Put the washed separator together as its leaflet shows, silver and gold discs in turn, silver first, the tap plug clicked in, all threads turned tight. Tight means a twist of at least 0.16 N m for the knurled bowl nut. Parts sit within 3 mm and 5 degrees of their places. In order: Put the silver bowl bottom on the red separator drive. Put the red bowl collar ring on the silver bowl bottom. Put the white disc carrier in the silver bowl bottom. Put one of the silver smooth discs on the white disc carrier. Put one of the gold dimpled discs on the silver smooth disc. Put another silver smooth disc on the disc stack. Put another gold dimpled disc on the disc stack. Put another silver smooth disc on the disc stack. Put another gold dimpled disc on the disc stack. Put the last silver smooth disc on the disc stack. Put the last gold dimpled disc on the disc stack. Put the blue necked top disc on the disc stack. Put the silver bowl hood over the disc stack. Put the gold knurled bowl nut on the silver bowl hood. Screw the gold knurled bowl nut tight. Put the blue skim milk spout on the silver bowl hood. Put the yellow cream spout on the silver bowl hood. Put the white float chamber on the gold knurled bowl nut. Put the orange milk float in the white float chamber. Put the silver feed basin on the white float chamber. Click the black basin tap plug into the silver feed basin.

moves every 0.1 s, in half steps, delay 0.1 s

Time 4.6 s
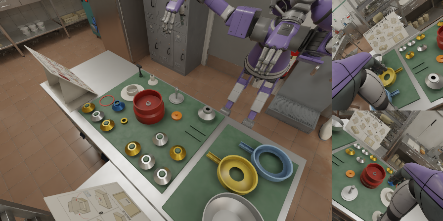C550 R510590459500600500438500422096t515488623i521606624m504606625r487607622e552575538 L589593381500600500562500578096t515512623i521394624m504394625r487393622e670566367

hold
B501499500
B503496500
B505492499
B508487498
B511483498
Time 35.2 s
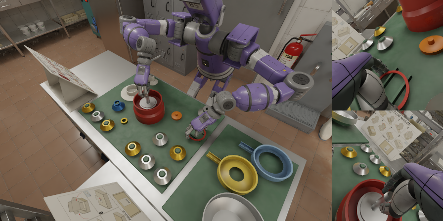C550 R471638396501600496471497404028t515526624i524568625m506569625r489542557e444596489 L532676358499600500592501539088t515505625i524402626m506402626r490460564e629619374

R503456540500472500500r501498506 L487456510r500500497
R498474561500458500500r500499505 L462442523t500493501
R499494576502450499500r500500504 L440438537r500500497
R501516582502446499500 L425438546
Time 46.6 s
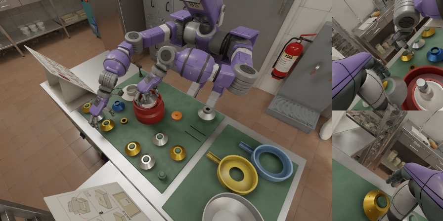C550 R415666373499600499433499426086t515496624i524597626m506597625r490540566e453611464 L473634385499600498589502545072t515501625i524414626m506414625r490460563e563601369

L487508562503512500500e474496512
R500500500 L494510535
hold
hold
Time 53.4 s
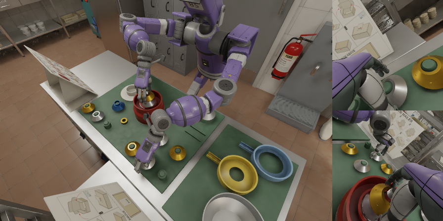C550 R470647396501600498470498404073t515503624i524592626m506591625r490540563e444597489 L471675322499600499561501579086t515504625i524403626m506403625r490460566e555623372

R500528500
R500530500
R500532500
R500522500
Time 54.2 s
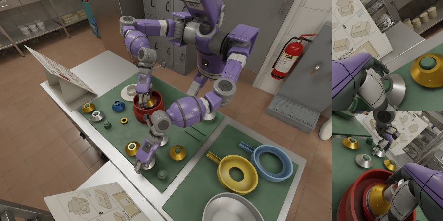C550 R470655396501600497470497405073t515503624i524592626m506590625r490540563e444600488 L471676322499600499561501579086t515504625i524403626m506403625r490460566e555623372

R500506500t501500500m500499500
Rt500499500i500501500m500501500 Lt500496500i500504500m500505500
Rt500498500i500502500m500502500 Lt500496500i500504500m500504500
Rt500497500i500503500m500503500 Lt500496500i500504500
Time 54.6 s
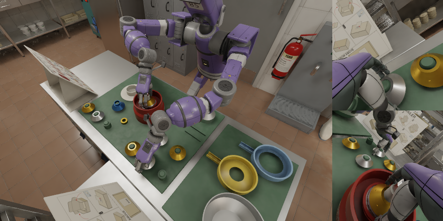C550 R470655396501600497470497405075t515502624i524592626m506591625r490540563e444600488 L471675322499600499561501579075t515499625i524408626m506409625r490460566e555623372

R500500500t500497500i500504500m500504500 Lt500498500i500500499m500501500
R500478500t500493500i500505500m500507501r500500501 Lt500498500i500499500m500501500r500500499
R494454502500502500500i500503500r500500502 Lt500497500i500501500m500502500r500500498
R466450505500510500500t500497500i500500499m500503500 Lr500500497
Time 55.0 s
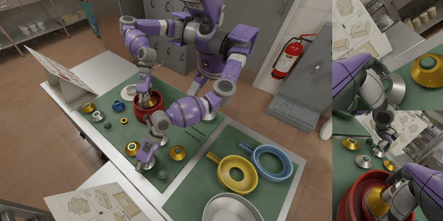C550 R470651396501600497470498405087t515496624i524598626m506597625r490540564e444598489 L471676322499600499561501579073t515497625i524409625m506409625r490460565e555623372

R433464508500518500500i500499500r500500502e500482523 L500496500m500503500
R407484510500526500500t500501500m500499500 L500476500
R394494512501530502500 L499454506e505470494
R388508514501530502500 L501442524500504500500
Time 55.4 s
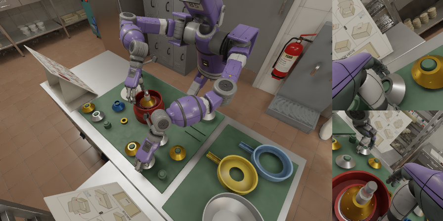C550 R453646398500600498454498411086t515496624i524597626m506597625r490540566e443597494 L471671322499600499561501579072t515497624i524410625m506410625r490460563e556620372

R391518514500530500500 L500444547500510500500
R392526513500530500500 L500446573502514499500
R390526513501530502500e497514500 L500442590502518499500
R394526512501530502500e499510496 L500444597502520499500
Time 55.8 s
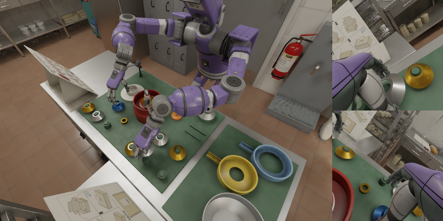C550 R430650400500600498437499423086t515496624i524597626m506597625r490540566e442600496 L471659336500600499568501574072t515497624i524410625m506410625r490460563e562615369

R391526512501530502500e500508487 L500442600500522500500
R393528510501530502500 L500446600502520499500
R391526512500530503500 L500442600502520499500
R391528512500530503500 L498444601502520499500
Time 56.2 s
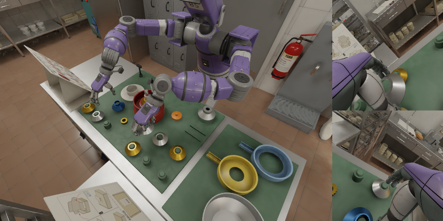C550 R408656403500600499422499438086t515496624i524597626m506597625r490540566e442603492 L471648356499600499577501563072t515497624i524410625m506410625r490460563e566609368

R391526512498530501500 L498442601501522502500e494464505
R391526512500530500500 L497444600501522502500
R397528510501530502500 L500446600502520499500
R425536506500522503500 L500462603502522499500
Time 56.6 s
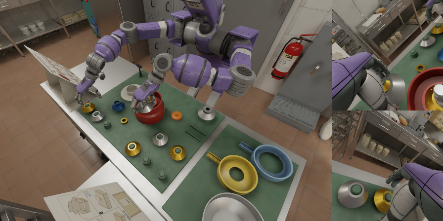C550 R385661405500600500410500456086t515496624i524597626m506597625r490540566e444608482 L471636377499600499586502551072t515497624i524410625m506410625r490460563e564603369

R455536504500512503500 L500474603502522499500
R480526503 L502496586502518499500
L500508560500512500500
L500510530
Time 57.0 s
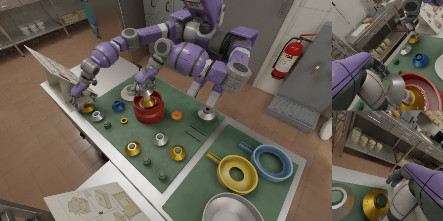C550 R379667406499600500408499461086t515496624i524597626m506597625r490540566e446612477 L471634395499600499592501540072t515497624i524410625m506410625r490460563e560601371

L500504510502502499500
L500502500
hold
hold
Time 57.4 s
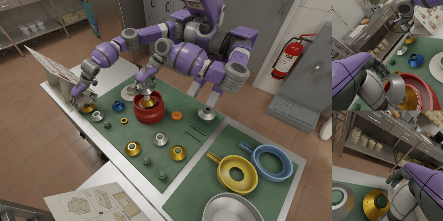C550 R379666406499600500408499461086t515496624i524597626m506597625r490540566e446612477 L471635396499600500592501539072t515497624i524410625m506410625r490460563e559602371

hold
R500516497 L500518500497500500500
R500532497 L500536500494500499500e497510500
R502538499 L498554501e499516498
R502532499 L500556500
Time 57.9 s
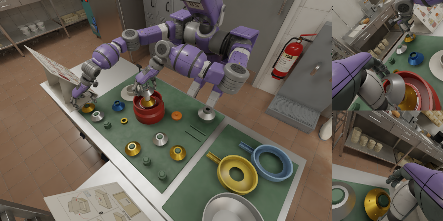C550 R379671405499600500408499461086t515496624i524597626m506597625r490540566e446615476 L471640396500600497592501539072t515497624i524410625m506410625r490460563e559604371

R502522499 L501546502
R502520499 L501532502
R500510500 L500524500
L500524500
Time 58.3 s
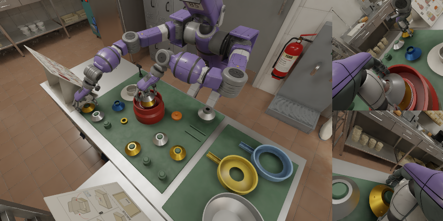C550 R379675405499600500408499461086t515496624i524597626m506597625r490540566e447617476 L470648396500600497592501539072t515497624i524410625m506410625r490460563e560608370

R500500500 L500530500
L499530498
L500522500
hold
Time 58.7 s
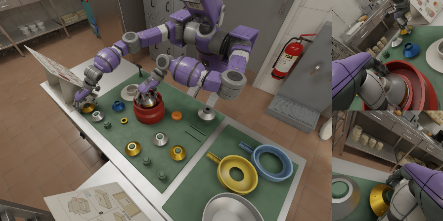C550 R379675405499600500408499461086t515496624i524597626m506597625r490540566e447617476 L470654396500600497592501539072t515497624i524410625m506410625r490460563e560611370

hold
hold
Rt500507500i500496500m500495500 Lt500498500m500501500
L500502500t500501500i500501500m500501500
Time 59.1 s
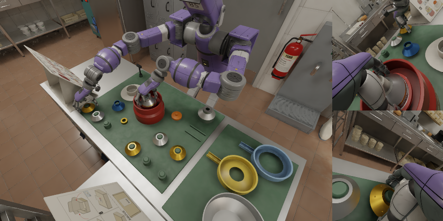C550 R379675405499600500408499461083t515498624i524596626m506596625r490540566e447617476 L470654396500600497592501539072t515497624i524410625m506410625r490460563e560611370

Rt500506500i500496500m500495500 Li500499500m500499500
Rt500503500i500497499m500496500 Lt500502500i500498500m500498500
Ri500497500 Lt500502500i500497500m500497500
Rt500504500i500501500m500499500 L500496500t500503500i500496500m500497500
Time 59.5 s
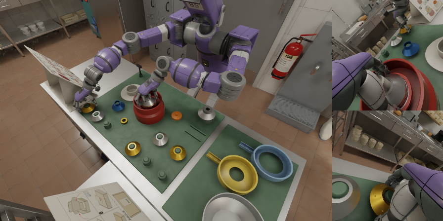C550 R379675405499600500408499461073t515503624i524591625m506591625r490540566e447617476 L470655396500600497592501539076t515499624i524408625m506408626r490460563e560611370

Rr500500499 L502476499t500504500i500495500m500494500r500500501
Rt500505500i499500500m500498500r500500498 L501456494i500496500r500500502
Ri500499500r500500497 L507454472500502500500t500502500m500497500r500500503
R500496500 L518468447500506500500e539482486
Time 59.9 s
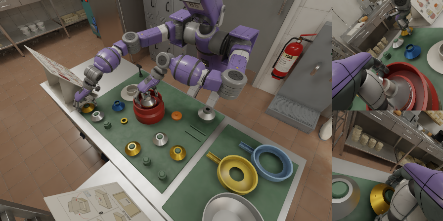C550 R379675405499600500408499461072t515505624i523592625m506592625r490540564e447617476 L471648394500600497592501538086t515503624i524403625m506403626r490460565e561608369

R500476500m500497500e498482504 L527482422500510500500
R504452499e496468508 L532496406501510502500
R528442497500494500500 L530518407503510500500
R557448492500486500500 L530538410503510500500
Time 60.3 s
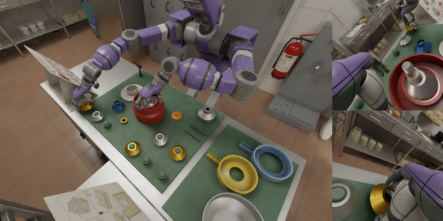C550 R382667405499600500408499460072t515505624i524592625m506592625r490540563e445612478 L477647376499600498595501532086t515504624i524403625m506403626r490460566e573609366

R581452492500478500500 L527550412500510500500
R599450488500472500500 L528554411500508500500
R606452488499470498500e492464549 L528552417500508500500
R608452487500470497500 L526552421501508502500
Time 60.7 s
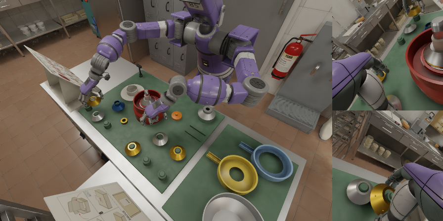C550 R400658403498600499417498444072t515505624i524592625m506592625r490540563e443605490 L483657359499600499597501525086t515504624i524403625m506403626r490460566e582616364

R609452488500470497500 L518552441501506502500
R609454488502470499500 L512548469500504500500
R608452487502470499500 L504526489
R608452487502468499500e505472506
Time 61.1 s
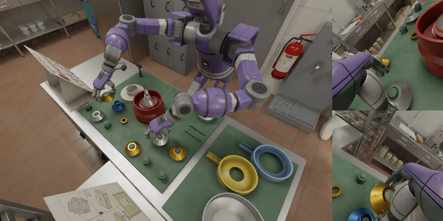C550 R423648401498600499431498428072t515505624i524592625m506592625r490540563e442599495 L486666350499600499598501522086t515504624i524403625m506403626r490460566e584620364

R608452487500470497500e507468502 L500500500500500500500
R608452487500470497500 L500500500
R608450487500470500500
R605456486500470500500
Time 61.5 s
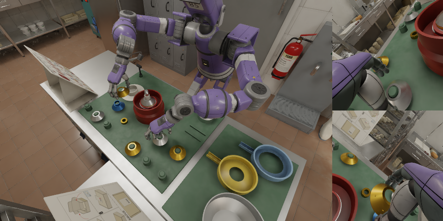C550 R445638398499600499448498415072t515505624i524592625m506592625r490540563e444594494 L486666350499600499598501522086t515504624i524403625m506403626r490460566e584621364

R611466484500470500500
R608480487500470497500e510480477
R590498490500474497500
R562508493502482499500
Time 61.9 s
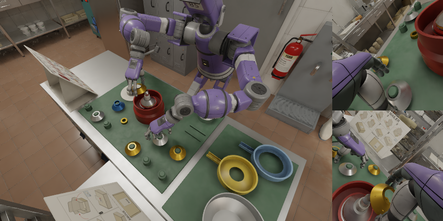C550 R466633396499600499466498406072t515505624i524592625m506592625r490540563e446590490 L486667350499600499598501522086t515504624i524403625m506403626r490460566e584621364

R534510495
hold
R500502500499500498500
hold
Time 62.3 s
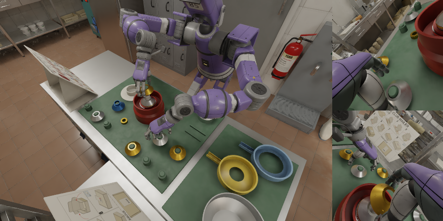C550 R471634395500600499470499405072t515505624i524592625m506592625r490540563e446590488 L486667350499600499598501522086t515504624i524403625m506403626r490460566e584621364

hold
R501522502 L500516500
R501544502 L502532499e500506500
R500558503 L500538500
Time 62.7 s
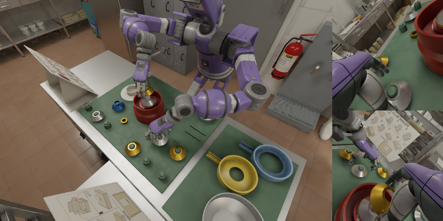C550 R471639396500600499470499405072t515505624i524592625m506592625r490540563e446592488 L486670350499600500598501522086t515504624i524403625m506403626r490460566e584622364

R498556501 L500530500
R500542500 L500526500
R500528500e499506498 L500520500
R500520500
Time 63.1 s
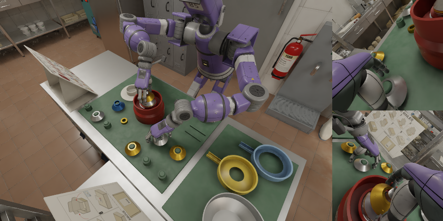C550 R471648396500600499470499405072t515505624i524592625m506592625r490540563e444596488 L486675350499600499598501522086t515504624i524403625m506403626r490460566e584624364

R500520500 L501504502
R500526500
R500528500
R500518500
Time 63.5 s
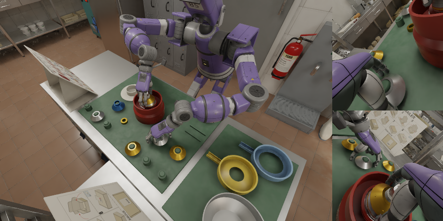C550 R471653396500600499470499405072t515505624i524592625m506592625r490540563e444598488 L486676350499600499598501522086t515504624i524403625m506403626r490460566e584624364

hold
hold
R500500500t500503500i499499500m500498500 Lt500497500i500502500m500502500
R500502500t500501500m500499500 Lt500494500i500505500m500505500
Rt500499500i500501500m500501500 Li500505500
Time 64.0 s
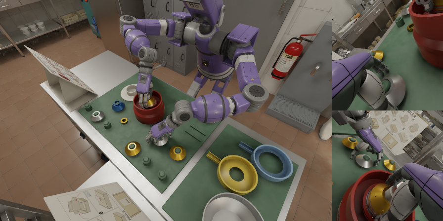C550 R471654396500600499470499405072t515505624i524592625m506592625r490540563e444599487 L486676350499600499598501522083t515502624i524404625m506404626r490460566e584624364

Rt500499500i501502500 Lt500495500i500505500m500505500
Rt500498500i501503500m500502500 Lt500498500i500501500m500501500
R500496500t500497500i500503500m500503500 Lt500496500i500502500m500501500r500500499
R500476500t500494500i500505500m500505500 Lm500501500r500500498
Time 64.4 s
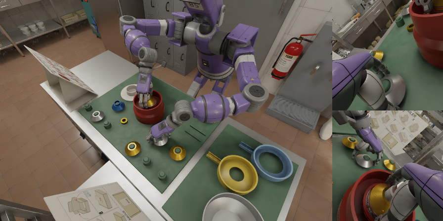C550 R471654396500600499470499405077t515502624i524595626m506594625r490540563e444599487 L486676350499600499598501522073t515497624i524409625m506408626r490460566e584624364

R494454499500502500500t500493500r500500502 Lr500500497
R470454497500508500500t500495500i500501500m500502500 Li500502500m500502499
R439470496500514500500r500500503 L500496500
R415488494500520500500e498496514 L499478498m500502500
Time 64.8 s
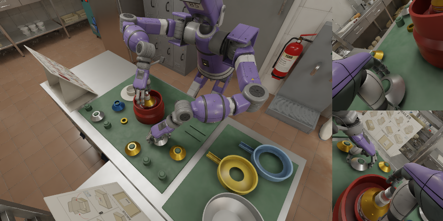C550 R465646395500600499465499406087t515496624i524598626m506597625r490540565e444596489 L486675350499600499598501522072t515496624i524409625m506409625r490460563e584624364

R400498493500524500500e499498508 L498458501t500497500
R397508492500524500500 L496444511
R397516492500524500500 L492436523
R400526493500524503500 L486432541
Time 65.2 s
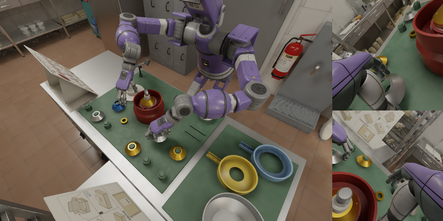C550 R444647393500600499450499414087t515496624i524597626m506597625r490540566e444598490 L485665352499600499598501522072t515496624i524409625m506409625r490460563e584620364

R398532491500524503500 L480426557
R401536492500524503500 L479424566
R398536491500524500500e502518476 L477422570e468456504
R398536491500524500500e504518469 L477426570e468454507
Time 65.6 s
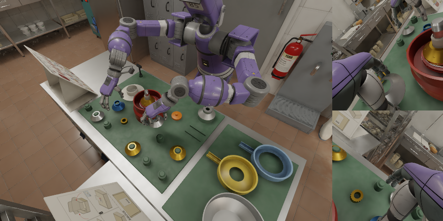C550 R422654392500600499435499424087t515496624i524597626m506597625r490540566e444602486 L481649365499600499598502522072t515496624i524409625m506409625r490460563e579612364

R401534492498522501500e508522464 L476430571e466458508
R401534492500524503500e510528457 L477430572e461460514
R407536492500522503500e515528446 L475436574e458460511
R432538493498516501500 L473458580
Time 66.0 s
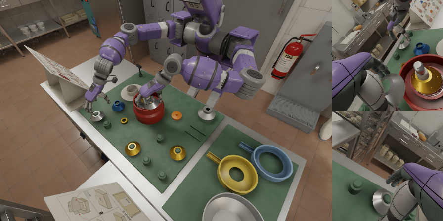C550 R402661390500600500424499435087t515496624i524597626m506597625r490540566e446607477 L476635380499600499598501522072t515496624i524409625m506409625r490460563e571603367

R461540494498510501500 L472484586
R485528496 L477504572
R496510498 L484512552
L494512525
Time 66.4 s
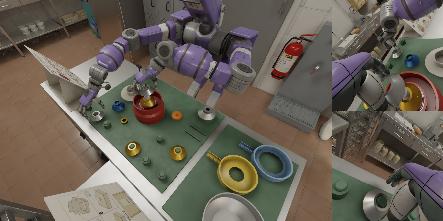C550 R397667389499600499421499439087t515496624i524597626m506597625r490540566e448611473 L471634395499600499598501522072t515496624i524409625m506409625r490460563e563601370

hold
hold
L499500498
L499502498
L500520500
